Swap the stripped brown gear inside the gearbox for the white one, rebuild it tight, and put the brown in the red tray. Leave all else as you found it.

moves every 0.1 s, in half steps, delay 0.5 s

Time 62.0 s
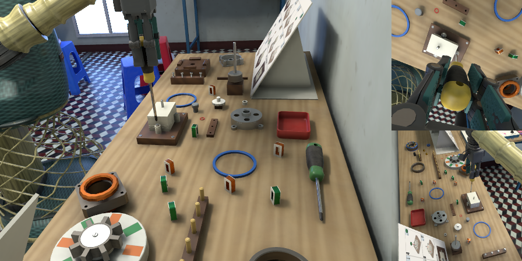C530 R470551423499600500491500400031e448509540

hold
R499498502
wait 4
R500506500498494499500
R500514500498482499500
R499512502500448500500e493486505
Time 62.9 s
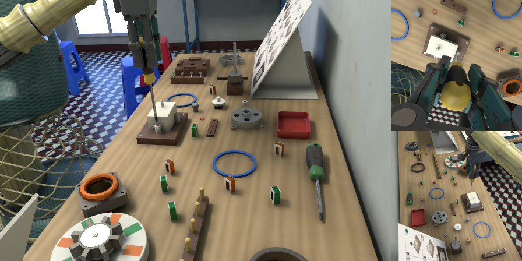C530 R470551423499600500489500401031e448509540

R498504503500412500500e484468505
R498502503500394500500e476456505
R498502503500392500500e474450502
R498500503500390500500e470448500
R498500503500390500500
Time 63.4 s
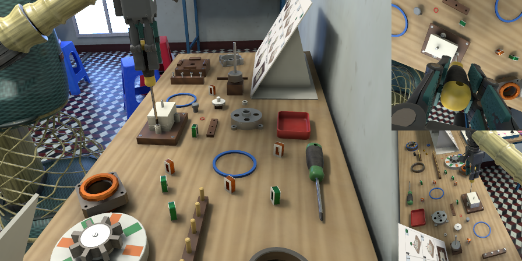C530 R470553423500600500508500400031e448507540

R498502503502390501500e466444491
R497502501502390501500
R496500500502390501500e463442484
R496500500500388500500
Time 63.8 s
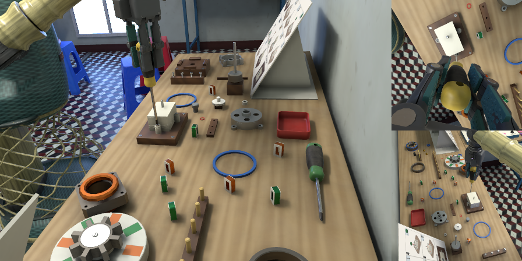C530 R469553423500600498577499436031e442497541

R496500500500386500500e458438477
R496500500502386501500
R497500498502386501500e452436462
R497500496502384501500e450438458
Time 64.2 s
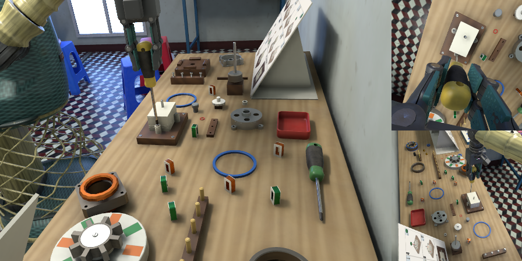C530 R469553423501600498599499513031e434485539

R497500496502384501500
R497500496502386501500e443438446
R497500496503386499500e442444443
R499500497502386501500
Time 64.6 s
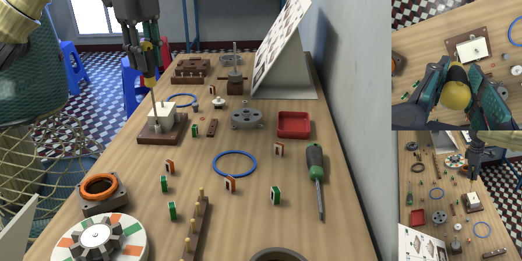C530 R468553423502600499555500583031e425471533

R501502498502386501500e437448428
R501502498503386499500e437454424
R503502499504386500500
R503502499503386502500e437464412
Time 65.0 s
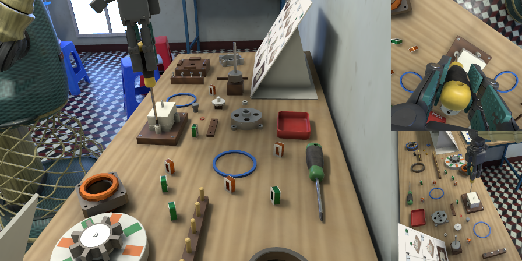C530 R468553422502600499473501596031e413458523

R500502500503414502500
R499502502502460501500
hold
hold
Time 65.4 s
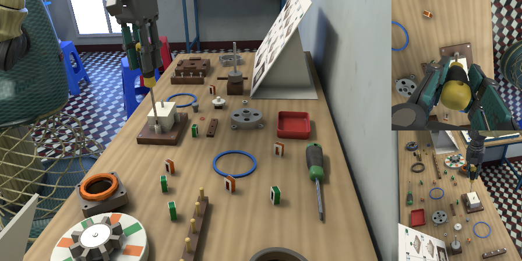C530 R469553422502600500409502542031e399448508

R500500500
R498492499503508502500
R497484501502520501500
R496486503500558500500e533516548
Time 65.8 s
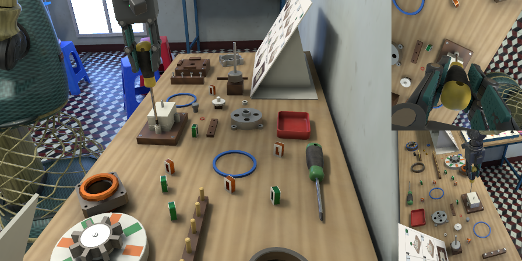C530 R469553422502600500400502504031e392445499

R496494503500594500500e558530573
R498498503499610502500
R497498501499614502500e567544574
R496498503500616500500e569550570
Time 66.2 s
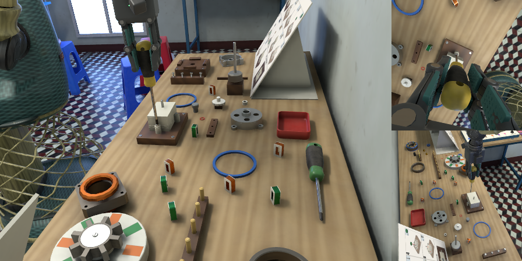C530 R469552422501600501401501511031e393445500

R500498504500614500500e565554564
R501498503500614500500e564558558
R499500502500614500500
R500500504500614500500e558562548
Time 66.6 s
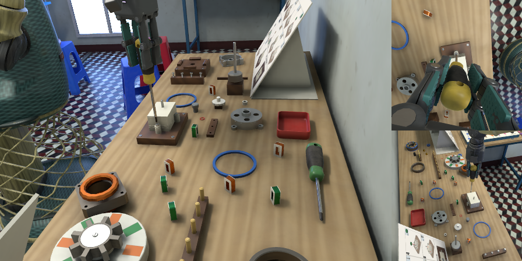C530 R468551422502600501436501577031e405452516

R500498504500614500500
R503498504502614501500e553566536
R501500503502614501500
R503502502500616500500e550568525
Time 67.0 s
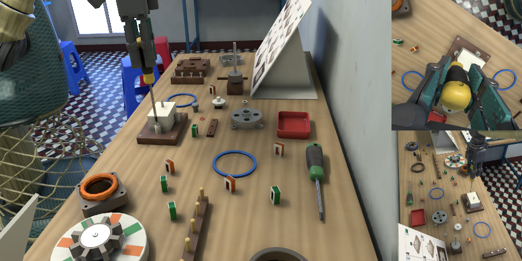C530 R468551422502600500516500599031e418464528

R503498502500614500500e547566522
R503498502500612500500
R502500501500610500500e538558510
R500500500500610500500e537560507
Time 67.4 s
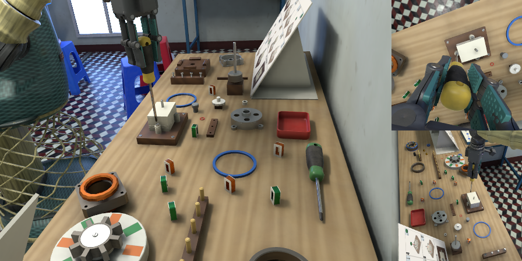C530 R468551423502600499585499553031e430478537

R503500499501610498500e533556502
R503498499501608498500e530552499
R501498498500608500500
R501500498500610500500e526550494
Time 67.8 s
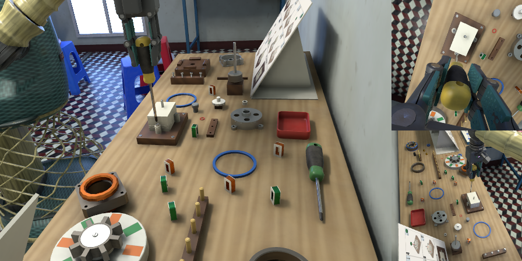C530 R469551423501600499596499471031e439491541

R499500497501610498500e526552494
R498500499501580498500
R500498500502536501500
R499498502
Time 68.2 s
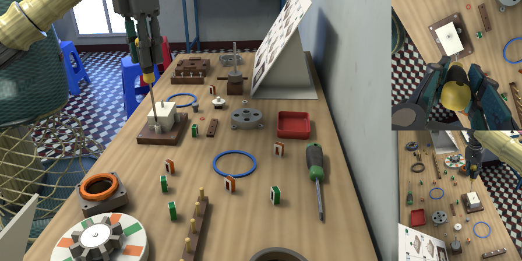C530 R470551423500600499545499411031e445503541

R498500499500502500500
hold
R499498502
hold
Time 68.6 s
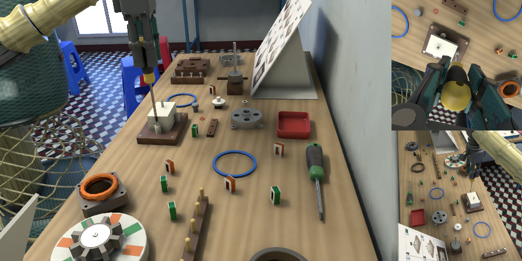C530 R470551423500600500490500401031e449510540

R501498498
R501504498500496500500
R501514498500490500500
R501514503500462500500e498498503
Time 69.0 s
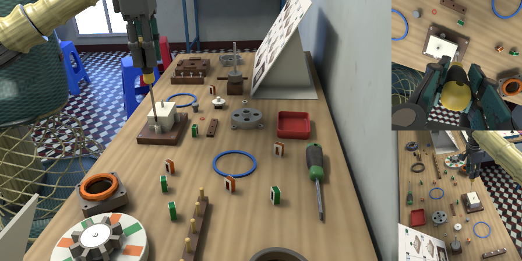C530 R470551423500600500489500401031e449510540

R500506504500422500500e487478507
R498500503498398499500
R496500503500392500500e475450504
R496500503500392500500
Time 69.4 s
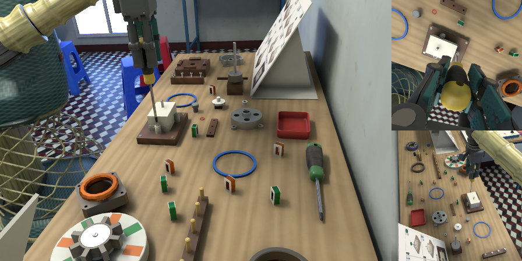C530 R470552422500600500492500400031e449510540

R498500503500392500500e471450502
R498500503500390500500
R498500503502390501500e466444491
R497500501502392501500e467444486
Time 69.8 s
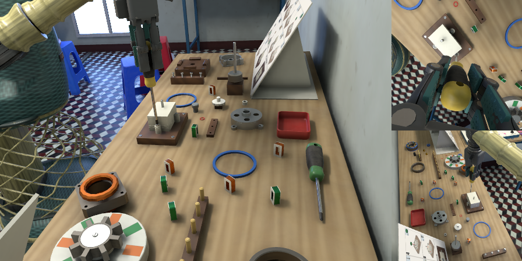C530 R470553423500600499556499417031e445502541

R495500502502392501500e463442484
R496500500502390501500e462440479
R494500499502388501500
R495500497502386501500e453436469
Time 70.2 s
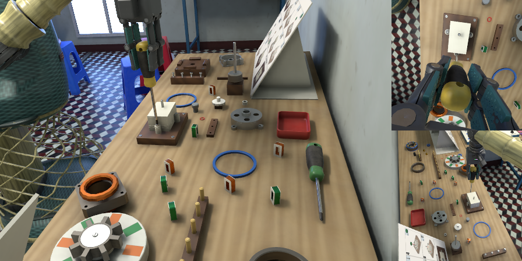C530 R469553423501600498599499484031e438491541

R495500497502386501500
R497500496502386501500e450438458
R497500496500386500500
R499500497502386501500e444440448
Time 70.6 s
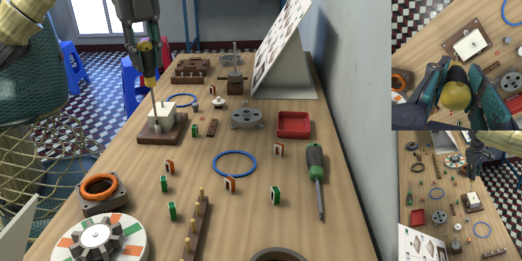C530 R469553423502600499579499562031e430478537

R499502497502384501500e442444443
R499502497503384499500e440446435
R501502498503386499500
R501502498502386501500e437452424
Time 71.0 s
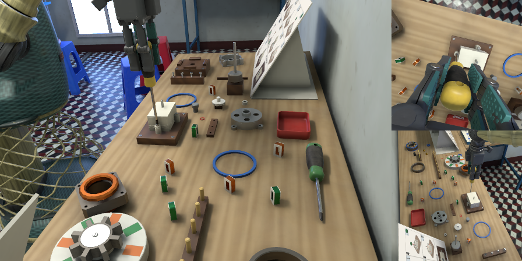C530 R468553423502600499505501600031e419464528

R503502499503386502500
R502500501503398502500e444468423
R500492500504444500500
R499484502502500501500
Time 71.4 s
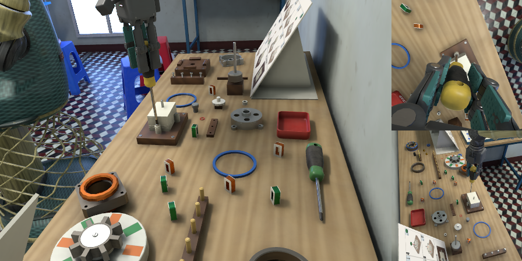C530 R468553422502600499428502569031e406453516

R498486503502556501500e532516541
R496494503500596500500e556532568
R497498501500612500500
R497498501499616502500e566548571
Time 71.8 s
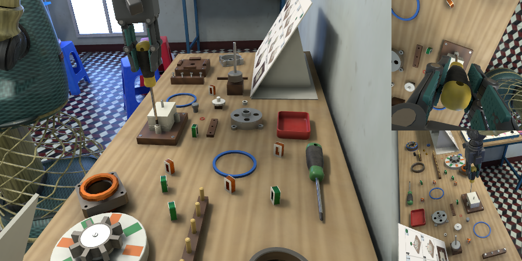C530 R469553422502600501400502508031e395446502

R497498501499616502500e569554570
R500498504500614500500e565558564
R500498504500614500500
R499498502500614500500e558560548
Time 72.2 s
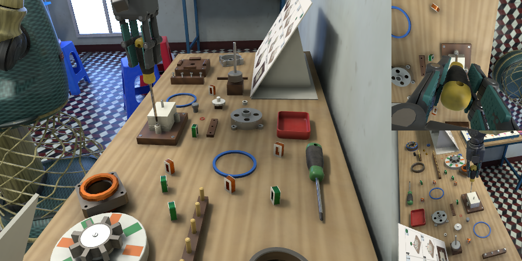C530 R468551422502600501422501563031e404451514

R501500503502614501500e558564544
R503500504502614501500
R503500504500614500500e551564533
R501498503500614500500e550566530
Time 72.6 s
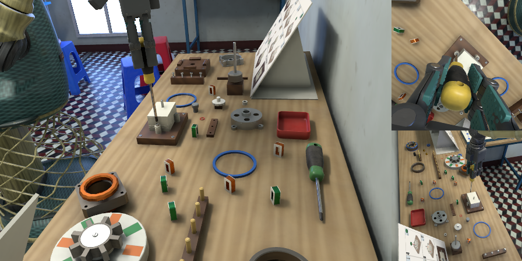C530 R468551422502600500497500600031e417463527

R503500504500612500500
R504500500500610500500e541560516
R503498499500610500500e541562513
R503500502500610500500e538560510
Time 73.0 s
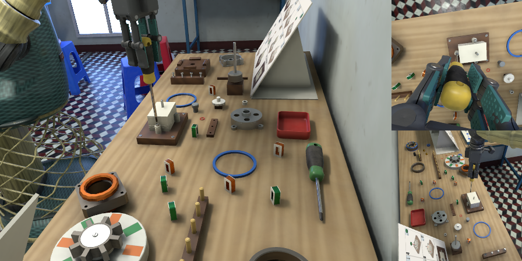C530 R468551423502600499574499568031e429476536

R502500501500608500500e535556503
R501498498500608500500e533556502
R501500498501610498500
R503500499503610499500e527550497
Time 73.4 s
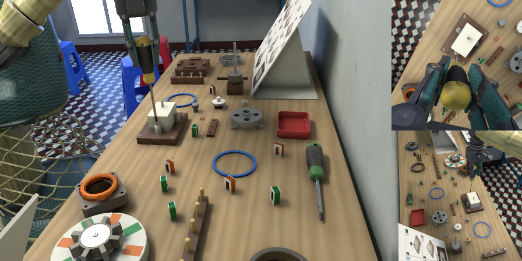C530 R469551423501600499600499491031e438490540

R501498498502610501500
R501500498500608500500e526552494
R498500499500580500500
R498500499500538500500
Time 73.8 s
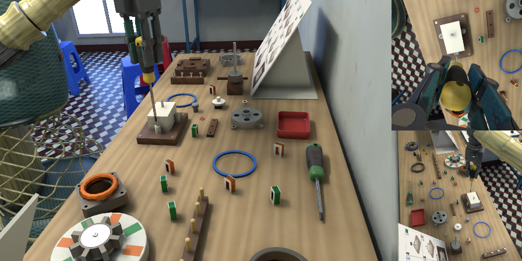C530 R470551423500600499562499421031e445501541

hold
hold
hold
R501498503
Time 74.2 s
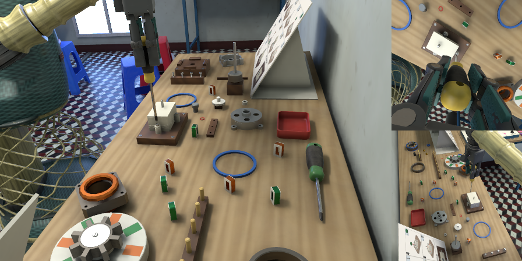C530 R470551423500600500493500400031e450511540

R502500501500498500500
R502508501500494500500
R499516502500482500500
R498512503500446500500e493490508
R498502503498412499500e484470507
R498498503500394500500
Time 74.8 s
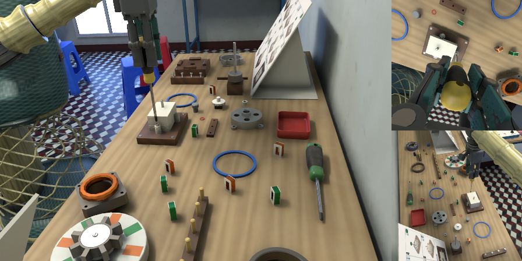C530 R470551423500600500489500401031e450511540

R498498503500390500500e473448503
R496498503500390500500
R496500503500392500500e471448498
R496500503501392498500e471448495
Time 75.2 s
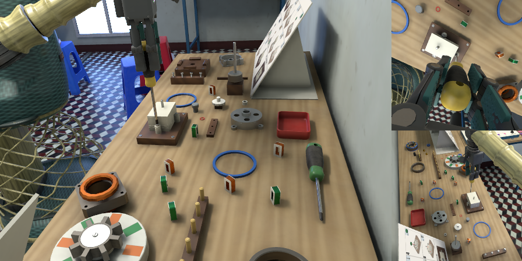C530 R470553423500600500517500401031e448509541

R497500501503390499500
R497500501502390501500e464440487
R496500500500392500500e464444487
R496500500500390500500e462442481
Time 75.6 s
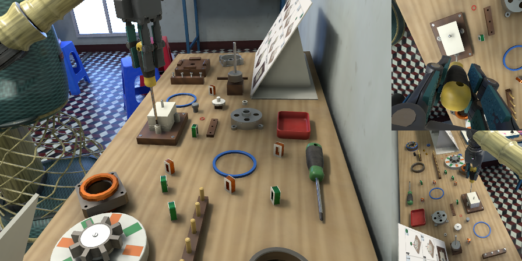C530 R470553423500600498583499445031e442497541

R496500500502386501500
R497500498502386501500e454436468
R497500498502386501500
R497500496502386501500e450438458
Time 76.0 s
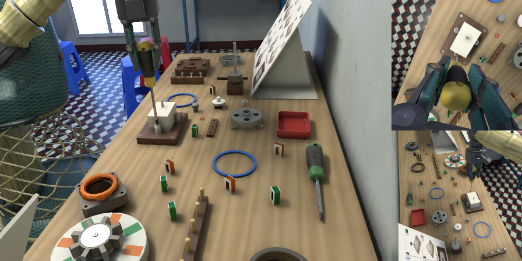C530 R469553423501600498597499523031e435485539

R497500496502386501500
R497500496502386501500e445440447
R499500497502384501500e444444444
R501502498502384501500
